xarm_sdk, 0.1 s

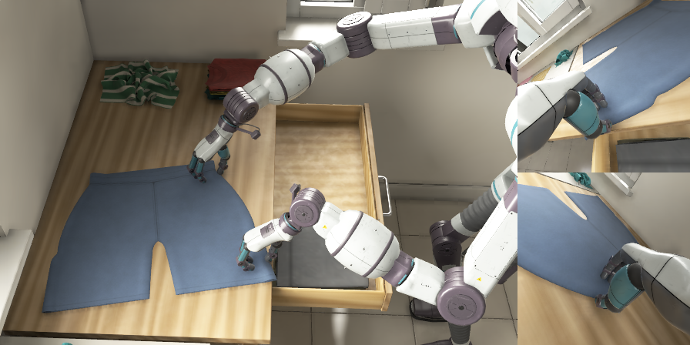R 870 -143 136, 1 0 -100, 89 46 1, 40, tips 21 29 153, 29 90 154, 6 90 154. L 722 184 135, 1 0 -100, -97 -24 -1, 32, tips 22 -35 152, 30 -86 154, 6 -88 154. Base. Camera 752 1209 1618, -2 -67 -74, -100 1 1
right.set_servo_cartesian([870.2, -143.2, 136.0, 179.6, 0.0, 117.3])
right.set_gripper_position(286)
right.move_thumb(21.3, 29.1, 152.7)
right.move_index(29.4, 89.7, 154.4)
right.move_middle(6.1, 89.5, 154.1)
left.set_servo_cartesian([721.5, 183.9, 135.3, -179.5, -0.2, -75.9])
left.set_gripper_position(229)
left.move_thumb(21.7, -34.7, 151.8)
left.move_index(29.6, -86.2, 154.1)
left.move_middle(5.7, -88.2, 153.6)
base.move(0.0, 0.0, 0.0)

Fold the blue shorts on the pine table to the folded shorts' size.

right.set_servo_cartesian([869.5, -143.7, 132.7, 180.0, 0.0, 117.3])
right.set_gripper_position(201)
right.move_thumb(22.3, 39.1, 151.7)
right.move_index(29.4, 81.7, 153.4)
right.move_middle(6.1, 86.1, 154.1)
left.set_servo_cartesian([721.2, 183.9, 132.8, -180.0, -0.2, -75.9])
left.set_gripper_position(0)
left.move_thumb(23.7, -59.7, 143.8)
left.move_index(29.6, -67.2, 149.1)
left.move_middle(5.7, -77.2, 150.6)
